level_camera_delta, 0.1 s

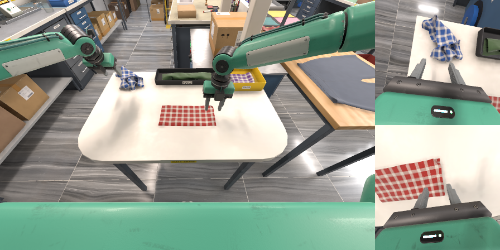R 113 429 429, -4 100 -1, 100 4 0, 47. L -358 369 600, -1 86 50, 100 1 0, 60. Base. Head 0 52. Camera 489, 0 79 61, 100 0 0

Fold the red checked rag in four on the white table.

R499516501500500501497 L500500500
